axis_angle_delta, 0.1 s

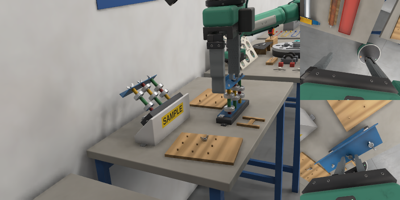R 574 -346 188, 0 0 -100, -49 -87 0, 30. L 392 579 453, 0 0 -100, 0 -100 0, 110. Base. Camera 264 1134 611, 43 -84 -32, -90 -43 -10

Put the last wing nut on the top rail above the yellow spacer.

right position: 0.4 2.8 1.9; rotation: 0.00 0.01 1.00 6.0
left position: -0.1 0.0 0.0; rotation: 0.39 -0.92 0.01 0.1
base: 0.0 0.0 0.0
